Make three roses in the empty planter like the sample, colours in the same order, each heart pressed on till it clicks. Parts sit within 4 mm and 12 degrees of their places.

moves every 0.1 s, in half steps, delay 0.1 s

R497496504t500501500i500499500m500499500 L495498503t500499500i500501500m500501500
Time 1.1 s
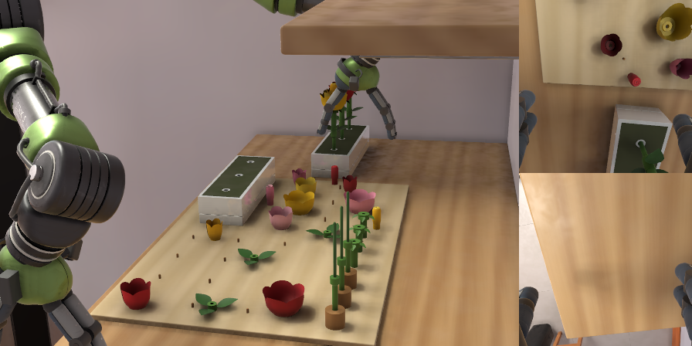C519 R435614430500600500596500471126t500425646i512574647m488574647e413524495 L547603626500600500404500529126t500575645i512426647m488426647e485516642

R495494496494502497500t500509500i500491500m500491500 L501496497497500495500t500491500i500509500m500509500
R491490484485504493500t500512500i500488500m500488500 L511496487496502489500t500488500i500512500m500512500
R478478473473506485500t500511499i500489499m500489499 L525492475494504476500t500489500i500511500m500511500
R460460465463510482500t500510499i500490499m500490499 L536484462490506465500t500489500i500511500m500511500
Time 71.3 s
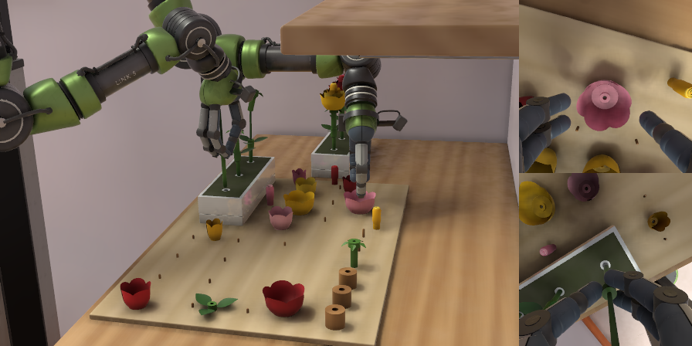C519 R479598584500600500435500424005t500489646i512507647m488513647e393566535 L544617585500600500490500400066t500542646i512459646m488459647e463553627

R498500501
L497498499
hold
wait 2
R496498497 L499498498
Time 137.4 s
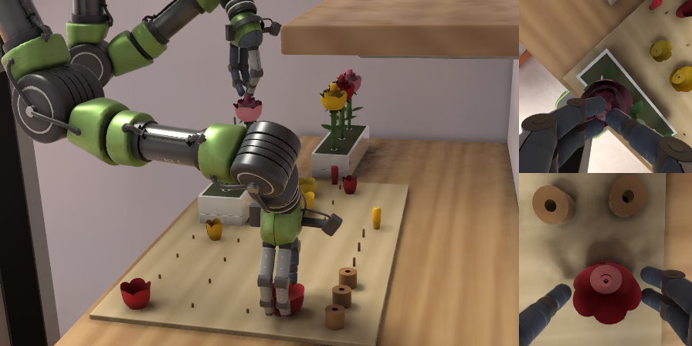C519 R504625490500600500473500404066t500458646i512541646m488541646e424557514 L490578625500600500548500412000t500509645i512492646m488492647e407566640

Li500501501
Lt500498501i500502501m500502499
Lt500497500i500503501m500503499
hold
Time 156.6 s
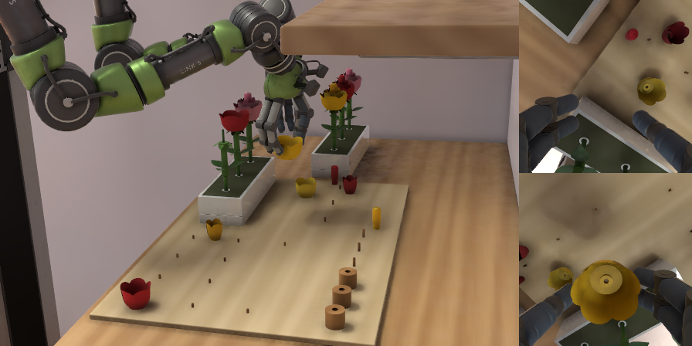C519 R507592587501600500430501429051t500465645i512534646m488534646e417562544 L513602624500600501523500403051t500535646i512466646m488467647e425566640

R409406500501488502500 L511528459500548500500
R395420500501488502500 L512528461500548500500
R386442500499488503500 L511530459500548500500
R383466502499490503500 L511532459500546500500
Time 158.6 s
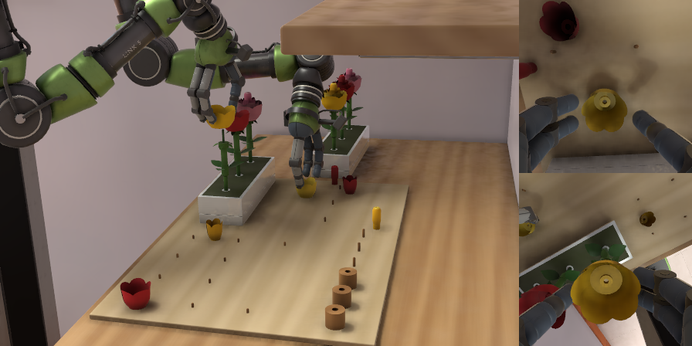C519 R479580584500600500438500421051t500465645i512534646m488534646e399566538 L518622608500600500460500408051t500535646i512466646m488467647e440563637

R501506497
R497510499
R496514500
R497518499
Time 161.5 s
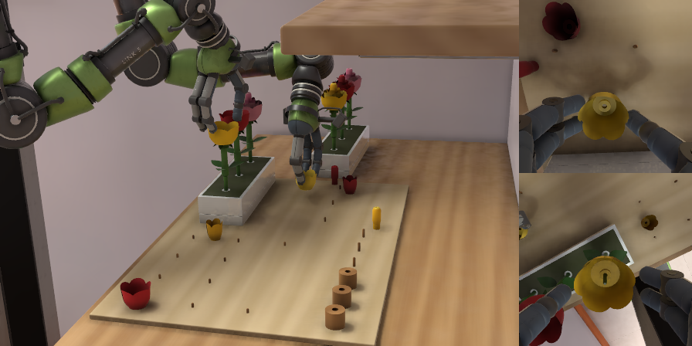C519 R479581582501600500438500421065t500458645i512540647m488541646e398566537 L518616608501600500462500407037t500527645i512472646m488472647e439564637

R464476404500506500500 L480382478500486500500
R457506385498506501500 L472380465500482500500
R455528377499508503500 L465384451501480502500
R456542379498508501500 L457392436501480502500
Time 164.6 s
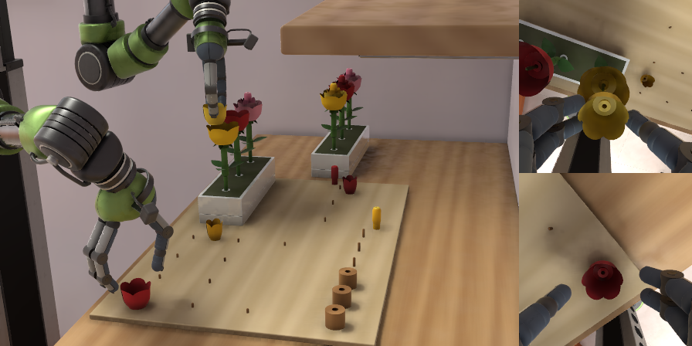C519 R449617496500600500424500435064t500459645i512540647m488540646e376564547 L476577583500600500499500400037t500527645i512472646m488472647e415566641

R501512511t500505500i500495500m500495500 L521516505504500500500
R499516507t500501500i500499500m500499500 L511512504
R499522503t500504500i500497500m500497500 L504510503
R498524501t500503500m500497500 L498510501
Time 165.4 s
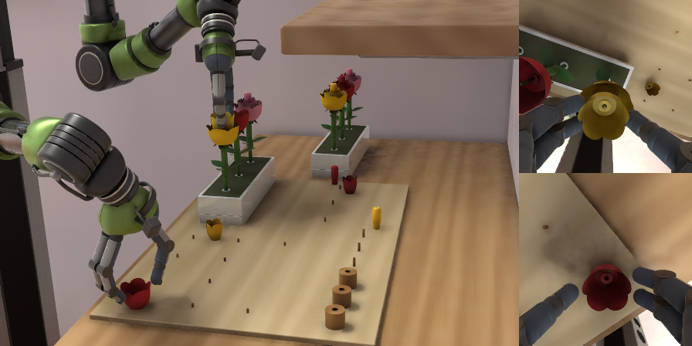C519 R450623497500600500424500435051t500465645i512534647m488534646e375564547 L479582583500600502499502400037t500527645i512472646m488472647e416566641

hold
L496504502
hold
hold
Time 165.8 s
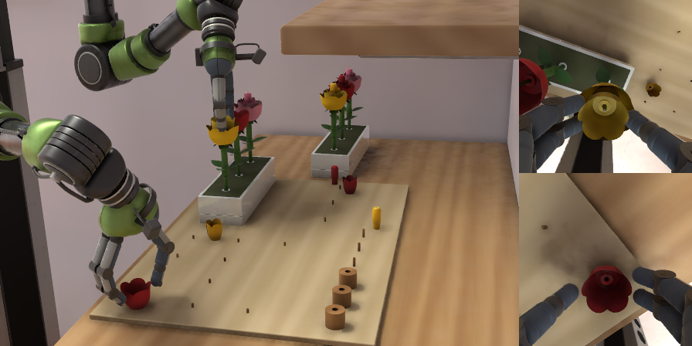C519 R450624497500600500424500435051t500466645i512534647m488534646e375564547 L479583583500600502499502400037t500527645i512472646m488472647e415566641

hold
Rt500504500i500496500m500496500 Lt500498500m500503499
Rt500505500i500495500m500495500 Lt500499500i500501500m500501500
Ri500495500m500495500 Lt500501500i500499500m500499500
Rt500505500i500495500m500495500 Lt500502500i500497500m500497500
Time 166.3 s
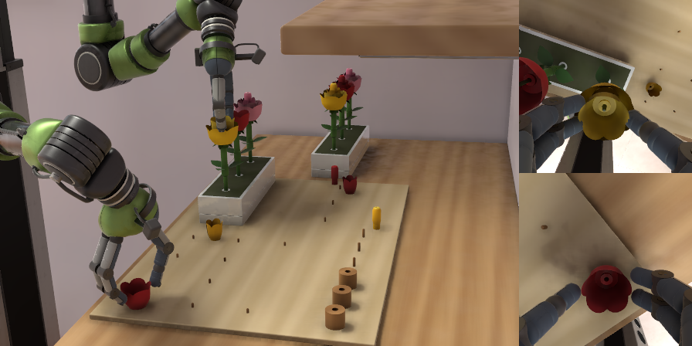C519 R450624497500600500424500435046t500468645i512531647m488531647e375564547 L479583583500600502499502400038t500527645i512472646m488472647e415566642

Rt500505500i500495500m500495500 Lt500503500i500496500m500496500
Rt500505500i500495500m500495500 Lt500504500i500495500m500495500
Rt500499500i500498500m500501500 Lt500507500i500496500m500495500
Rt500503499i500498499m500497499 Lt500505500i500498500m500497500
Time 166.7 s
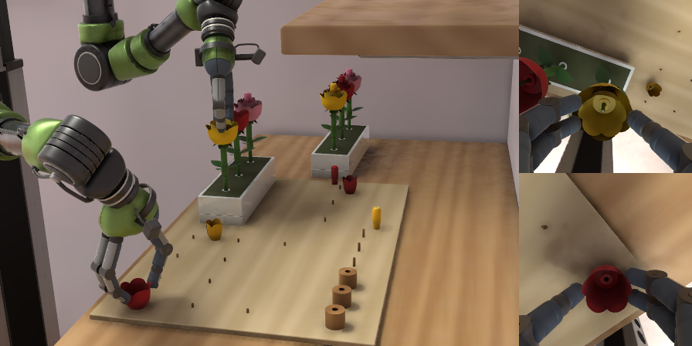C519 R450624497500600500424500435038t500472646i512526647m488528647e375564547 L479584583500600502499502400044t500530645i512469646m488469647e415566642

Lm500499500
Rt500504499
R498496501 L498496501
R499480503 L498482501
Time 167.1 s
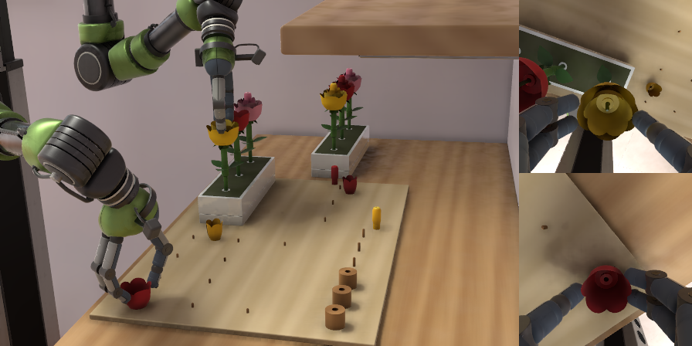C519 R450624497500600500424500435038t500472645i512526646m488527647e375564547 L479584583500600502499502400051t500535645i512467646m488466647e415566642

R499458507500498500500 L502464504500498500500
R504432522500494500500 L514448520500494500500
R509416540500488500500 L531442540500486500500
R516406564500482500500 L551454564500480500500
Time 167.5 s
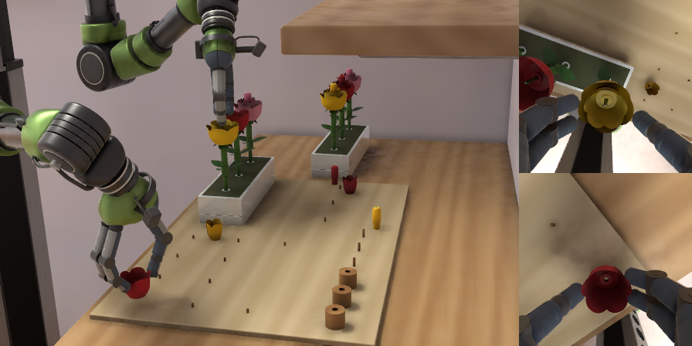C519 R450618499500600500425500434038t500472645i512526646m488527647e375564547 L480579584500600502500502400051t500535645i512467646m488466647e417566640

R521406583500476500500 L567472581500474500500
R526412599502474499500 L574492591500470500500
R530418606502472499500 L578506595500466500500
R530424610502470499500 L578516595499464498500
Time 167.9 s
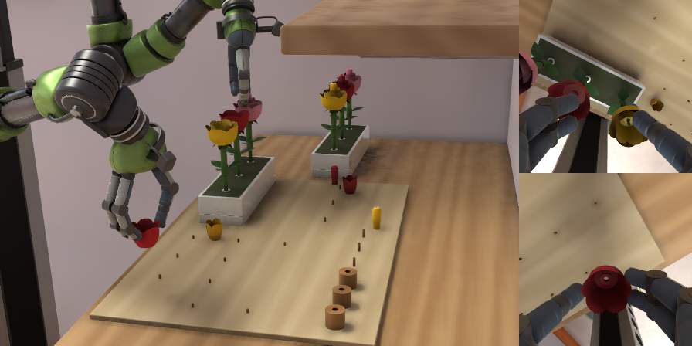C519 R454602511500600499433500426038t500472645i512526646m488527647e371564545 L490573596499600502514502401051t500535645i512467646m488466647e422566638

R531428612502468499500 L577524593501462497500
R530434615502466499500 L575530593501462497500
R531438616502466499500 L575534593501464497500
R534440619502466499500 L574540591499464498500
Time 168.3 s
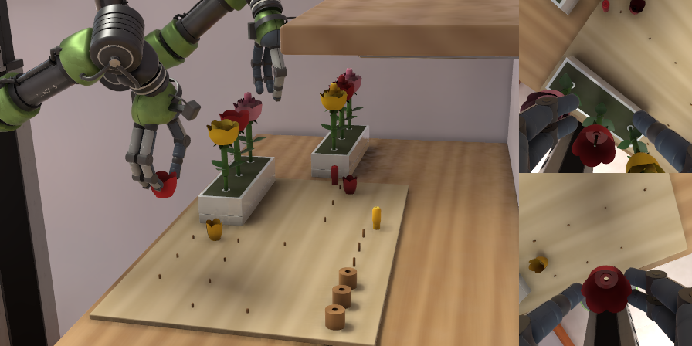C519 R459590530501600499448500415038t500472645i512526646m488527647e372565538 L504577612499600501535501406051t500535645i512467646m488466647e426566639

R535444621503466501500 L572548587499466498500
R535446621501464502500 L564556580502470499500
R534450624501464502500 L556560568502474499500
R534454624502466499500 L537558549502480499500
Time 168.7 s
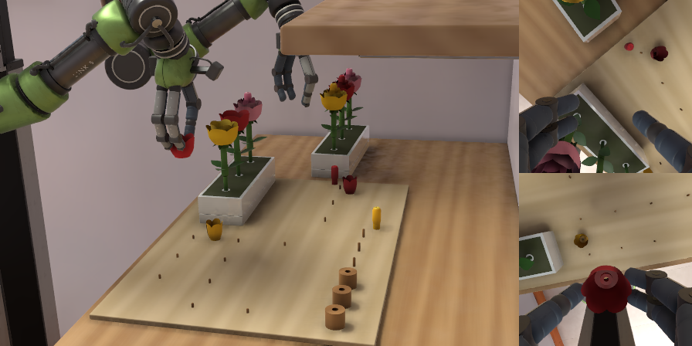C519 R466579553500600499469499405038t500472645i512526646m488527647e388566533 L518586628499600500555501416051t500535645i512467646m488466647e430565641

R535458625502466499500 L523550529501486497500
R535462625502468499500 L509532513
R536466627502468499500
R537474629503470501500 L498504501
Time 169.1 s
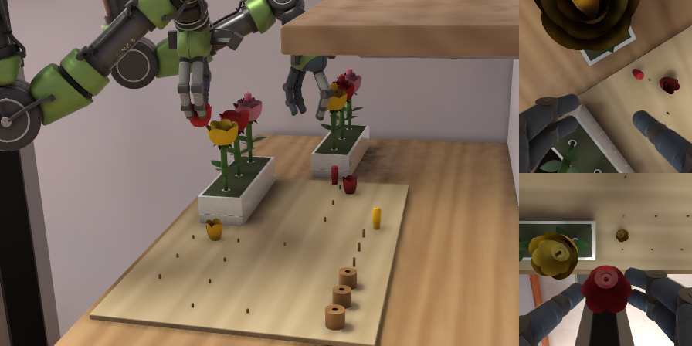C519 R471573572501600499486499401038t500472645i512526646m488527647e400566536 L522594634499600500561501421051t500535645i512467646m488466647e430565641

R537482629503472501500
R535500621502476499500
R531518608502478499500
R521534579502484499500
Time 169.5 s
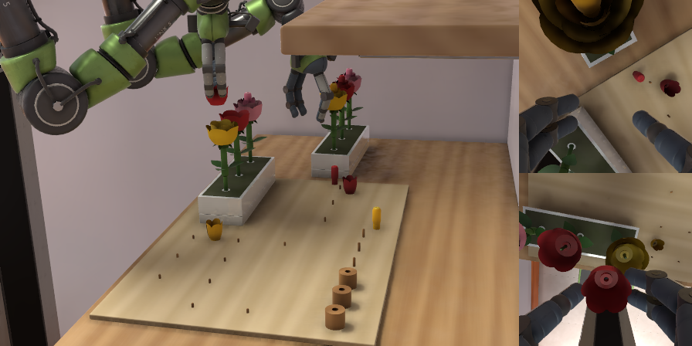C519 R478570594500600499503499400038t500472645i512526646m488527647e414562545 L522595634500600501561501421051t500535645i512467646m488466647e430565641

R512540547502488499500
R503532521
hold
hold
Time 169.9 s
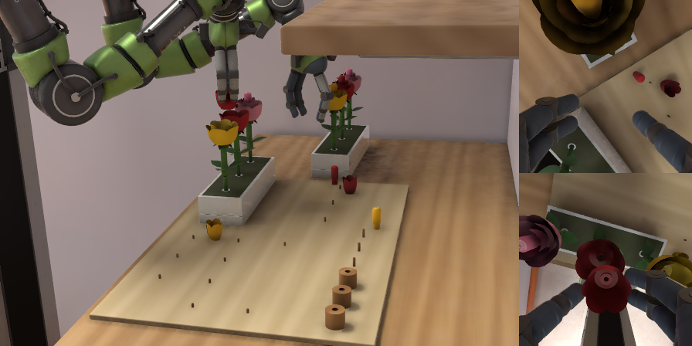C519 R481575605500600500511500401038t500472645i512526646m488527647e417561549 L522595634500600500561500421051t500535645i512467646m488466647e430565641

hold
hold
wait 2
R498498496
R497498495 L496496497
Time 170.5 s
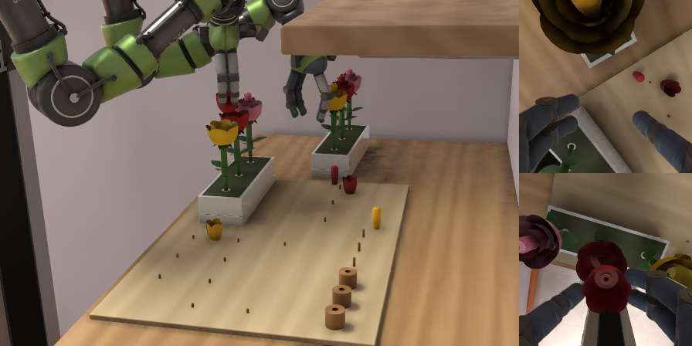C519 R481576605501600500512500401038t500472645i512526646m488527647e416561549 L522595634500600500561500421051t500535645i512467646m488466647e430565641

hold
hold
hold
R504502503
R510508506499498503500
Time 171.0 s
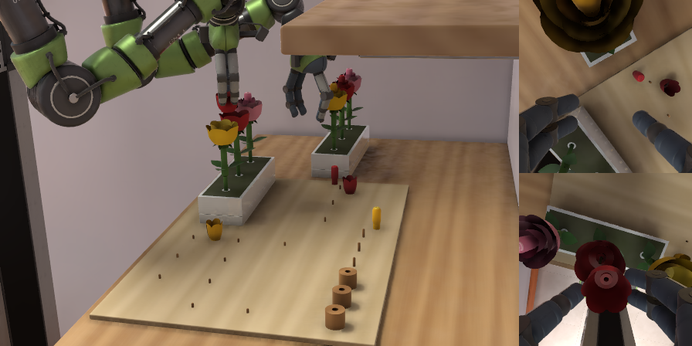C519 R481576604501600500512500401038t500472645i512526646m488527647e416561549 L522594634500600500561500421051t500535645i512467646m488466647e430565641

R514512511
R514514511
R510512506
R504510503
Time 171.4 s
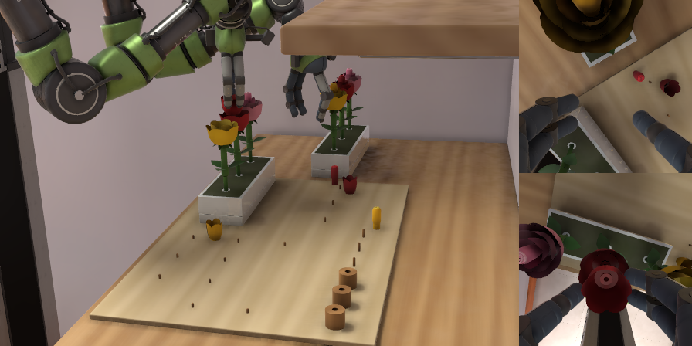C519 R484579606499600500512500401038t500472645i512526646m488527647e419560550 L522594634500600500561500421051t500535645i512467646m488466647e430565641

R499508498500500500500
R496510497
R500514496
R504516494
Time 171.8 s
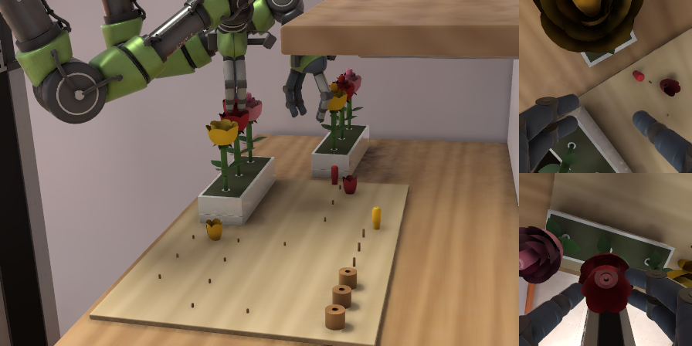C519 R484580606499600499513500401038t500472645i512526646m488527647e418560550 L522594634500600500561500421051t500535645i512467646m488466647e430565641

R505516491
R503514492
hold
hold
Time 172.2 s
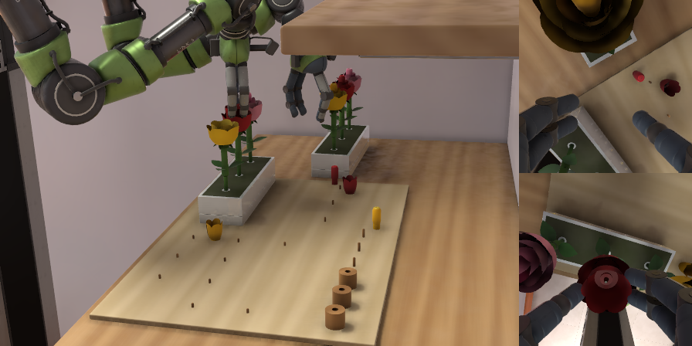C519 R485583605499600499513500401038t500472645i512526646m488527647e418560549 L522594634500600500561500421051t500535645i512467646m488466647e430565641

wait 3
R497502499
hold
hold
Rt500502500i500499500m500498500 Lt500495500i500505500m500505500
R497500499t500499500i500500501m500500501
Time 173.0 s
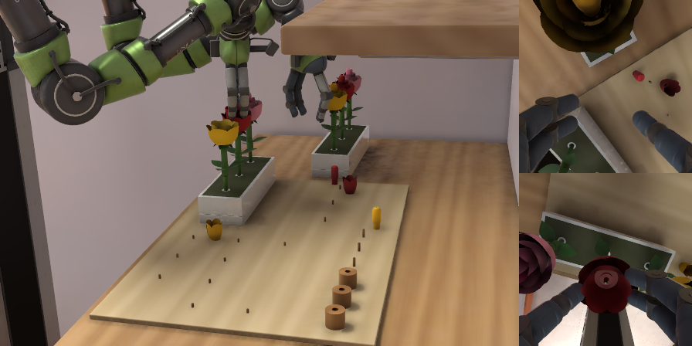C519 R485583605499600499513500401038t500472645i512526646m488527646e418560549 L522594634500600500561500421051t500535645i512467646m488466647e430565641

R497498499t500498500i500502500m500502500 Lt500495500i500505500m500505500
R497494499t500497500i500503500m500503500 L498500496t500499500i500501500m500501500
R496480497t500496500i500504500m500504500 L501502484500506500500t500497500i500502500m500503500
R501464493500502500500t500496500i500505500m500504500 L502506468500514500500t500499500i500501500m500501500
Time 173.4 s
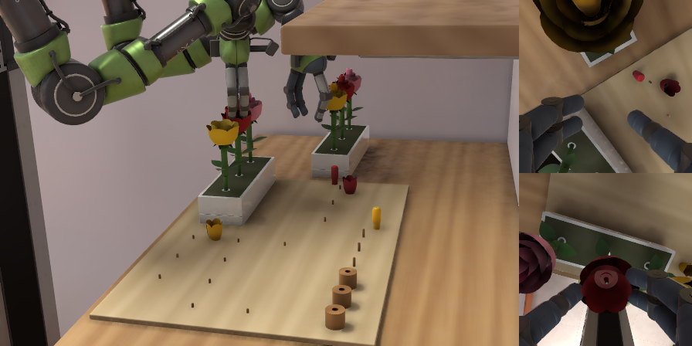C519 R485583605499600499513499401041t500470645i512528647m488529647e418560549 L522594634500600500561500421041t500530645i512472646m488471647e430565641

R514458469500508500500 L500514451500524500500t500497499i500502499m500503499
R532466442502516499500t500498500i500503500 L498520441500532500500t500498500i500501500m500501500
R552490416502526499500 L496528437500540500500t500497500i500502500m500502500
R568514402500532500500 L498530436500544500500t500499500i500501500m500501500
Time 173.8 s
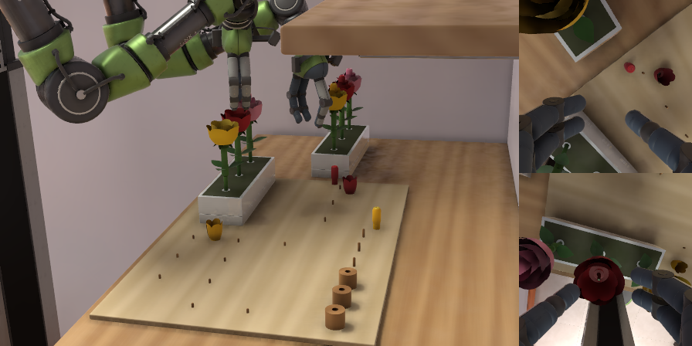C519 R488578601499600500509500400049t500466645i512532647m488533647e420560549 L523597627500600501551501414037t500527645i512473646m488473646e431565640

R570536394500538500500 L507534441500546500500t500501500
R561550392499540498500 L516534447498546501500
R528564395499542498500 L529536459498544501500
R491574400499544498500 L538534468497544499500
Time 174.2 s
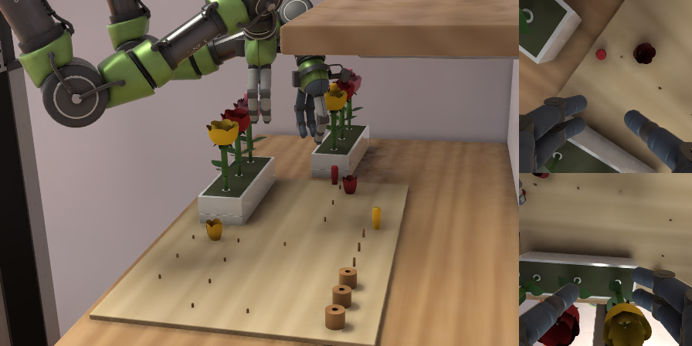C519 R499582584499600501488500401050t500466645i512533647m488533647e421560543 L524603617500600501527501404036t500527645i512474646m488474646e435565639

R448578412499544498500 L545536478499544498500
R419576426499544498500 L550534484499546498500
R401576439499542498500 L555536489500544500500
R397576446499540498500 L555536489500540500500
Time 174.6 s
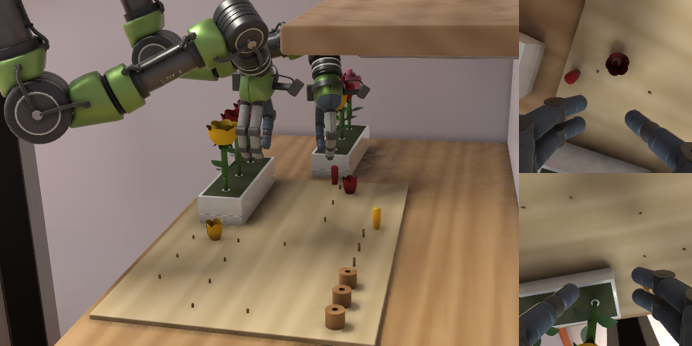C519 R494595569499600501463500407050t500466645i512533647m488533647e407565537 L532609613500600500501500400036t500527645i512474646m488474646e446562638

R407580452499536498500 L546538489500532500500
R422582456498530501500 L535534489500526500500
R447576466498522501500 L519524493
R469564477500516500500
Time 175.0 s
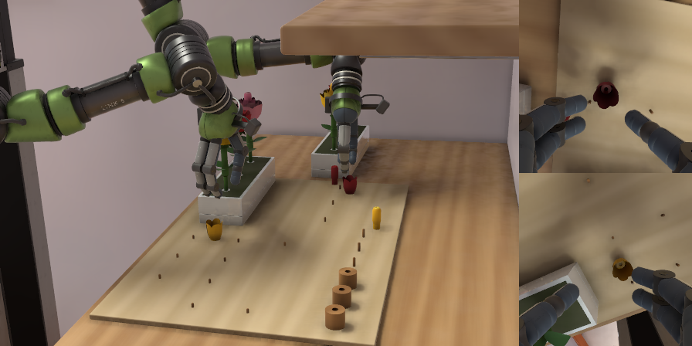C519 R479609560500600501443500418050t500466645i512533647m488533647e384566533 L540616611499600500480500402036t500527645i512474646m488474646e458557636

R485540487
R493520495499504498500
hold
hold
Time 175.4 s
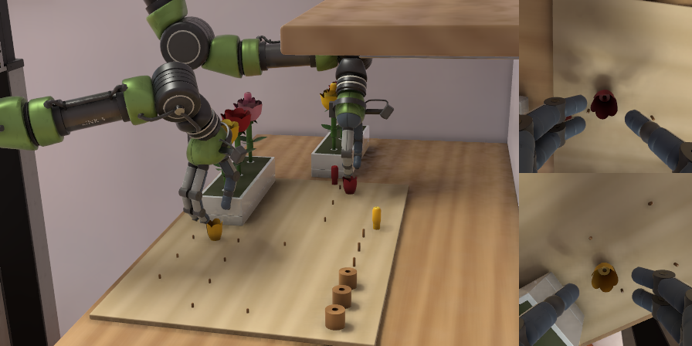C519 R475617557500600501437500422050t500466645i512533647m488533647e378566532 L541617610500600500477500403036t500527645i512474646m488474646e460556636

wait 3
R498498501
hold
hold
R501504502t500505500i500495500m500495500
R502512504
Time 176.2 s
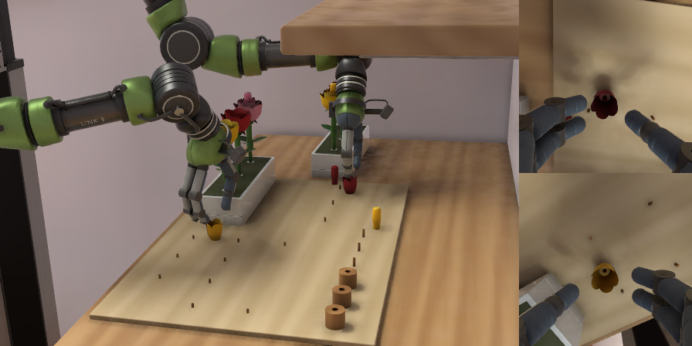C519 R475617557500600500437500422050t500466645i512533647m488533647e378566532 L541617610500600500477500403036t500527645i512474646m488474646e460556636

R501522502i500495500m500495500
R498528501i500498500m500498500
R498526501t500503499i500497499m500497499
R498520501t500501500i500499500m500498500
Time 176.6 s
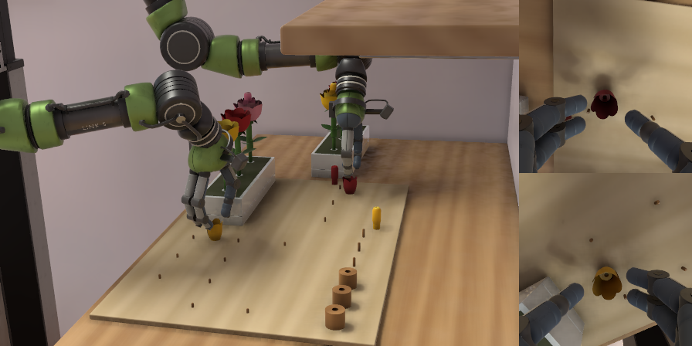C519 R475621557500600500437500422040t500471645i512528647m488528647e378566532 L541617610500600500477500403036t500527645i512474646m488474646e460556636

R498512501t500503500i500498500m500497500
Rt500500501i500499500m500500501
Rt500502500i500498500m500498500
Rt500499500i500500501m500501500
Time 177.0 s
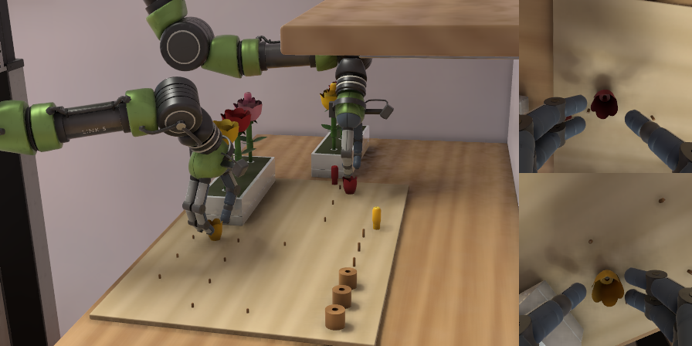C519 R475623557500600500437500422036t500473645i512526646m488525647e378566532 L541617610500600500477500403036t500527645i512474646m488474646e460556636

hold
Rt500499500i500501500
Rt500504501i500494500m500495500
hold
Rt500505500i500494500m500495500
Rt500506500i500494500m500494500
Rt500506500i500494500m500495500
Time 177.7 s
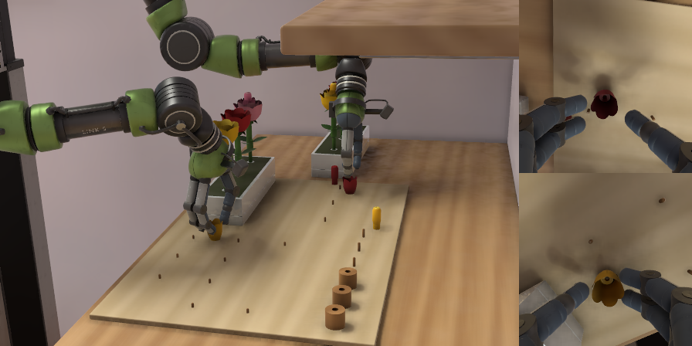C519 R475623557500600500437500422027t500477646i512520647m488521647e378566532 L541617610500600500477500403036t500527645i512474646m488474646e460556636

Rt500506500i500494500m500494500
Rt500503499i500498499m500498499
Rt500504498i500497498m500497498
R497490499
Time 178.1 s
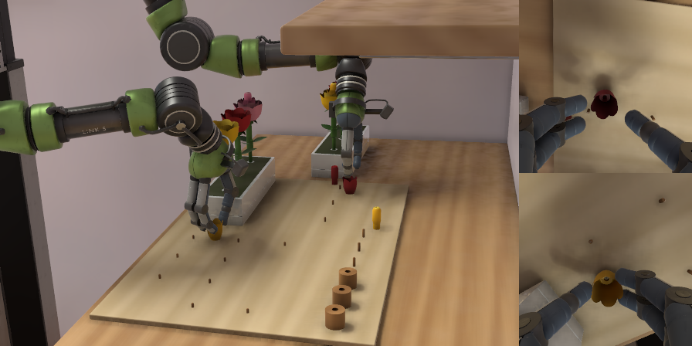C519 R475623557500600500437500422022t500479646i512518647m488519647e378566532 L541617610500600500477500403036t500527645i512474646m488474646e460556636

R497474499m500497499
R498448501500494500500
R498424501500488500500
R500402504500480500500
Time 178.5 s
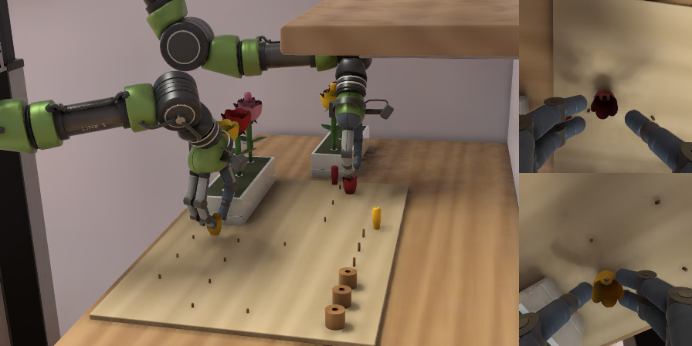C519 R475620557500600500438500422022t500480646i512518647m488519647e378566532 L541617610500600500477500403036t500527645i512474646m488474646e460556636

R499388507501474502500
R501380511501470502500
R499380516500466500500
R501380524500464500500
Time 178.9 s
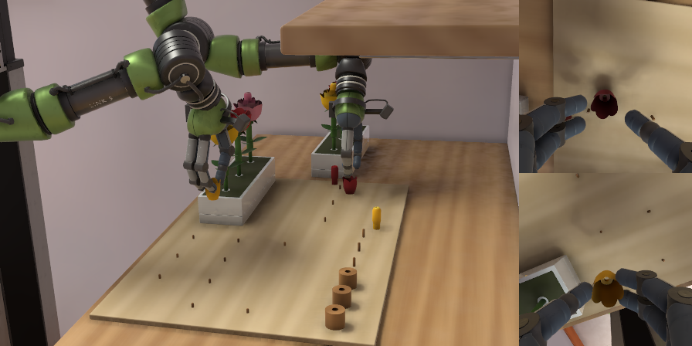C519 R475602558500600500449500414022t500480646i512518647m488519647e383566533 L541617610500600500477500403036t500527645i512474646m488474646e460556636

R501384533500462500500
R501390548499462503500
R503402565501464502500
R504424581501466502500
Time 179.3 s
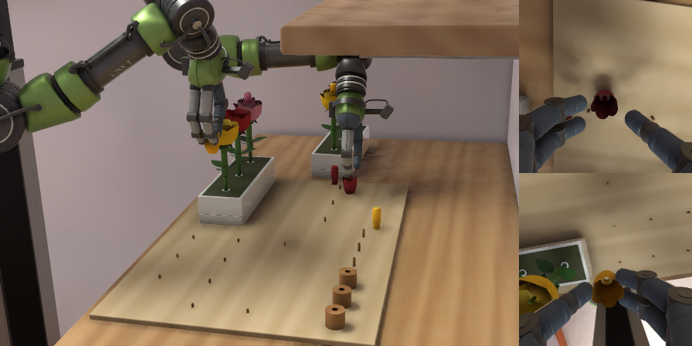C519 R476582564500600500469500405022t500480646i512518647m488519647e395566534 L541617610500600500477500403036t500527645i512474646m488474646e460556636

R505456591500470500500
R505488587500476500500
R502512568500484500500
R499520543501490502500
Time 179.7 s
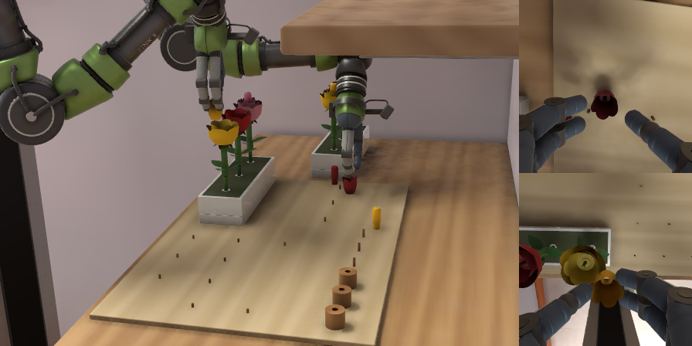C519 R477573580500600500489500401022t500480646i512518647m488519647e407564540 L541617610500600500477500403036t500527645i512474646m488474646e460556636

R499516521
R498506505502498499500
hold
R497500499
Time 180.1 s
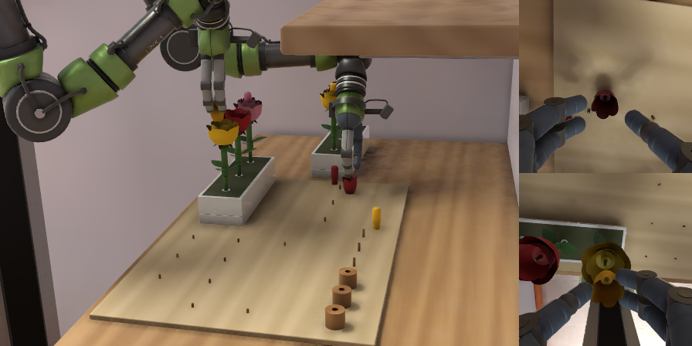C519 R478575584499600500492500400022t500480646i512518647m488519647e407564540 L541617610500600500477500403036t500527645i512474646m488474646e460556636

hold
R500502500
R506512499 L497506499499502498500
R513524500499498503500 L498514501
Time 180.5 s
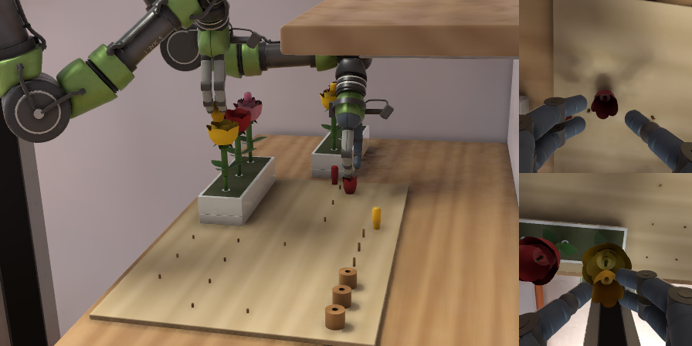C519 R478576584500600500492500400022t500480646i512518647m488519647e407564540 L541618610500600500477500403036t500527645i512474646m488474646e460556636

R511524499 L498524501
R506516499 L498528501
R502510499 L497526499
R497510499 L497520499
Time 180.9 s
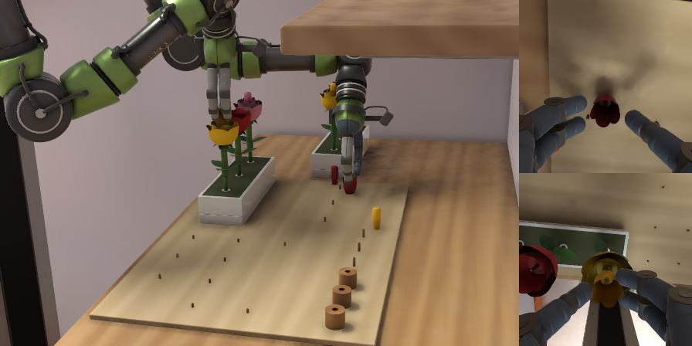C519 R480579584498600500493500400022t500480646i512518647m488519647e408564540 L541622610500600500476500403036t500527645i512474646m488474646e460556636

R497514499 L497510499
R497516499
hold
hold
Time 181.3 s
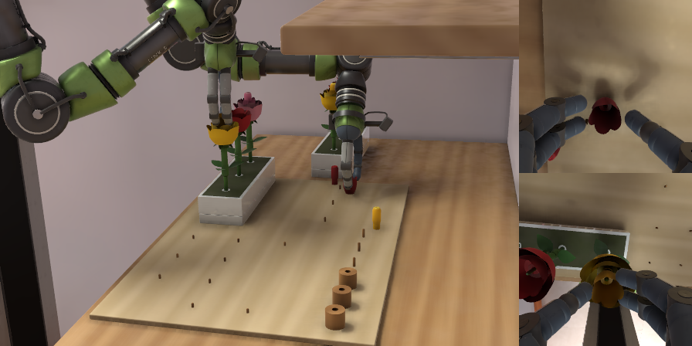C519 R480582584498600500493500400022t500480646i512518647m488519647e407564540 L541624610500600500476500403036t500527645i512474646m488474646e460556636

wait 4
R495502498
hold
hold
hold
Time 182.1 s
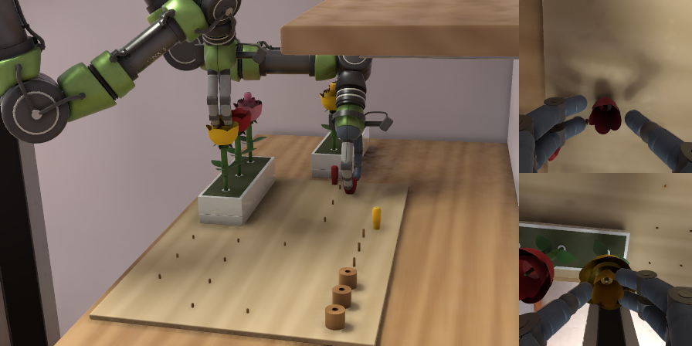C519 R480582584499600500493500400022t500480646i512518646m488519647e406565540 L541624610500600500476500403036t500527645i512474646m488474646e460556636

hold
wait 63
Rt500502499i500499500m500498499 Lt500496500i500504500m500504500
Rt500501500i500499500m500499500
Rt500499500i500501500m500502500 Lt500496500m500504500
